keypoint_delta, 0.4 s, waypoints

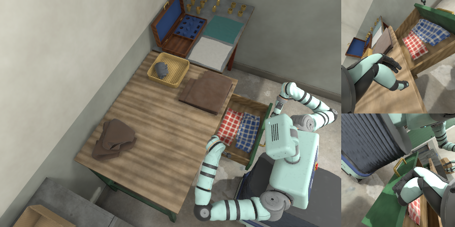R 582 1396 778, -15 99 8, -45 0 -89, 0, tips 18 37 67, 15 40 104, 5 37 62. L 165 1257 516, -11 99 -5, -20 -7 -98, 35, tips 13 -15 104, 18 -63 105, 3 -63 105. Base. Camera 2148, -4 86 50, 100 5 0

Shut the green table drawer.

R475505510t500500500i500500500m500500500 L500500500499500496501500504t500500500i500500500 B500499500
